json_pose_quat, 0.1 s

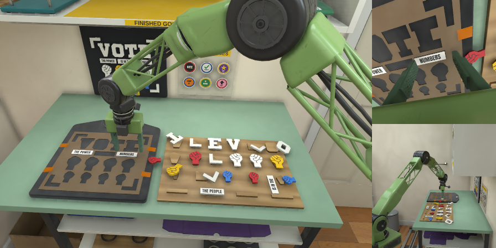R 993 34 47, 0 0 -100, -86 -50 0, 74. Base. Camera 487 472 648, 42 -67 -61, -84 -54 2
{"arm": {"position": [0.993, 0.034, 0.047], "rotation": [0.000, -0.867, 0.499, 0.000], "gripper": 0.074}, "base": [0.000, 0.000, 0.000]}

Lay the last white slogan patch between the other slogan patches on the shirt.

{"arm": {"position": [0.962, 0.026, 0.060], "rotation": [0.000, -0.869, 0.495, 0.000], "gripper": 0.034}}
